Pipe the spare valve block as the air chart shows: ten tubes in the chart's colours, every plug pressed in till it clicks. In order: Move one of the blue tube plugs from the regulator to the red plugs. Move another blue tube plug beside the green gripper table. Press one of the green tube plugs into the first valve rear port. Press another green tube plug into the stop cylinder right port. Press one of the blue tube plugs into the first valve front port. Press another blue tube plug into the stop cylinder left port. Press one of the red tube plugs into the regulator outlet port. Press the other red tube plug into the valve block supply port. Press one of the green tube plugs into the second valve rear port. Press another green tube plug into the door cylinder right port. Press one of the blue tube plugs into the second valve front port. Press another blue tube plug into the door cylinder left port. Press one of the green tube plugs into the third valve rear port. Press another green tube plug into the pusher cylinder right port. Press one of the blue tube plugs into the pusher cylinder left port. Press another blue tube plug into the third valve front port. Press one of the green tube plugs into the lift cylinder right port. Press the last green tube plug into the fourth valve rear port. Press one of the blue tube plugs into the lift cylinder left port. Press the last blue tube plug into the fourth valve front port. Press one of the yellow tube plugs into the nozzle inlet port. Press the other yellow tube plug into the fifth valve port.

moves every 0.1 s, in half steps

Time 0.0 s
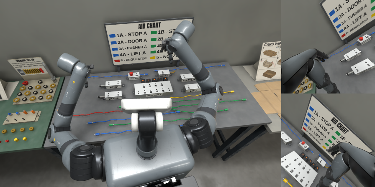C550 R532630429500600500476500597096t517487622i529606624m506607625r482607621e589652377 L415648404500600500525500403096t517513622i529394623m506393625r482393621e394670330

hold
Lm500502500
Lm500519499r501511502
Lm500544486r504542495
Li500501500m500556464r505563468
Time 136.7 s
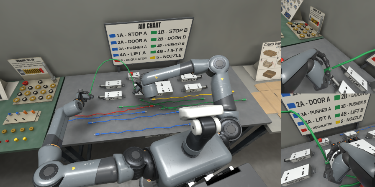C550 R484686411434574517541516590002t518533608i525557609m506546563r486544556e587619390 L411685403551556565585479452001t517466607i525444609m506455563r486457556e420639274

hold
hold
hold
R510500501500500496500 L498498500502502502500
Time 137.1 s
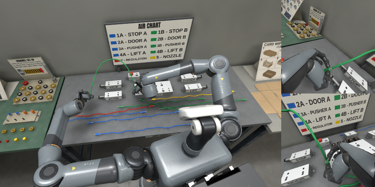C550 R484686411435574517541516590002t518533608i525557609m506546563r486544556e587619390 L411685403551556565585480452001t517466607i525444609m506455563r486457556e420639274

R520498501501498492500 L492498497502506506500
R536496501503494486500t501510495i499490493r500499500 L482498495501514512500
R552494500503490480500 L474496494503522516500t502492498i499511492
R564494501502488470500 L468494494500528524500
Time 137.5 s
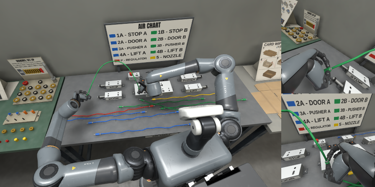C550 R493685412443581515538509592002t517533607i525557609m506546563r486543556e593618389 L407685402553561560580488441001t517466607i525444609m506455563r486457556e420639274

R572494501503486462500t502511495i499489493 L464494493496530532500
R572494503501486458500 L464492493490528531500t503491497i499512491
R568494503499486456500t503514494i499487491m500499501e527480484 L468494494484524529500
R564494503497488454500t504516492i499485489 L470492494480520531500
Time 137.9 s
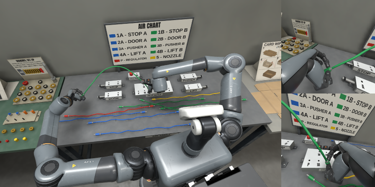C550 R509684412470595511529498596001t516534607i525557609m506545563r486543556e601614386 L399684400547577543568499427001t517467607i525444608m506455563r486457556e419640277

R558494500497490452500t505518491i499483488 L472494494476518532500
R554494502498490450500t505520489i498481486 L472494496473516538500
R548494501498492450500t506522488i499479484 L476492498473516542500t502488495i499514489
R542494501498494450500 L478492496475516546500t503486494i499516488
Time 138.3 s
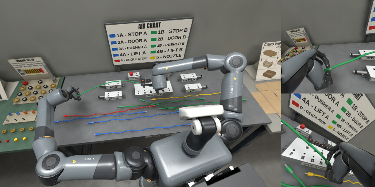C550 R522683412505599509520490597000t515535607i525557609m506545564r486543556e600611384 L393683398526594522559502419001t517466607i525444608m506455563r486457556e418639283

R536496501497496452500t507523488i498478483 L482492497476518550500t503483492i499517486
R528496500499498456500 L490494497478520557500t504481491i499519484
R520496499501498460500t507520489i498479484 L494496500479520565500t504479490i498521483
R514498501503498464500t507516492i499482487m500501499r500501499 L496496500481518567500
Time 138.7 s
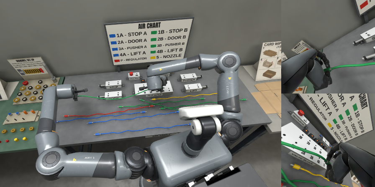C550 R529682413536593509514485598000t514535607i525557610m506545564r486543556e592609383 L389682397485599505544511411000t516465607i525444608m506455563r486457556e419637286

R508500501502500468500t506511495i499485490m500501498 L500496500483514567500
R504500498502500468500t506509496i499487492e451492490 L502498500487508563500i499521482
R504498498504500470500m500499500e447486480 L502500500492502560500
R502498500504500470500r500500501e446482474 L500498500494500558500e501492512
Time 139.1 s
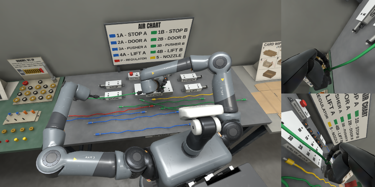C550 R530682413554583511511480597000t516534607i525557610m506545562r486544555e582607381 L388682397447585499533519408000t515465607i525444609m506455563r486457556e419636287

R504498500504500472500e446482472 L500498498494500556500
R504500500504500476500e452484472 L502498500495500548500
R504500500501500480500 L502502500495500540500
R502500500501500486500e477496488 L500500500496500528500
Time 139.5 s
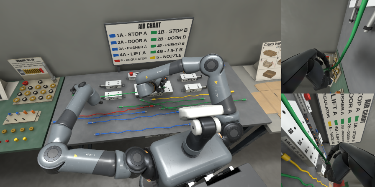C550 R532681413570571512507476597000t517534608i525557610m506545563r486544556e572605376 L387680397419559496524527407000t515465607i525444609m506455563r486457556e419636290

R502500500501500492500 L500500500499500516500t507485493i499518484
Rt504512495i499487491r500499500e489490485 L500500498499500508500t506489496i499515488m500500499r500500499
Rt504514493i499485489 Lt505493498i499512490
Rt505517491i499483487 Lt505490496i499514488
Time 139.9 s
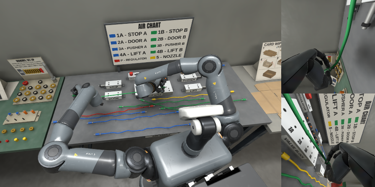C550 R532681413571569512506476597000t516534608i525557610m506545563r486543556e569603373 L387680397417555496523527407001t517467608i525444608m506455562r486457555e419636291

Rt505516492i499483488m500501500 Li499514489
Rt504512495i499487491r500501499 Lt502491497i499511492m500500501
Rt504511496i499488492 Lt502491497r500500501
hold
